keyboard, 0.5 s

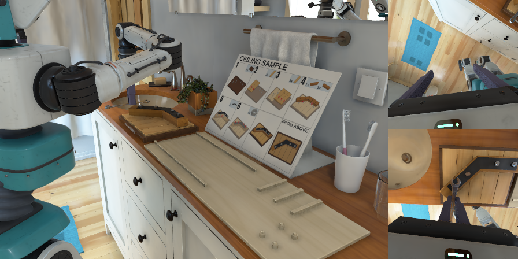R -245 351 1226, 0 100 0, 40 0 -92, 13. L -649 216 1182, 1 100 0, 90 -1 -43, 128. Base. Camera 439, 0 36 93, 100 1 0

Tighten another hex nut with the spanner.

R> d27 r1 s14 q21 x13
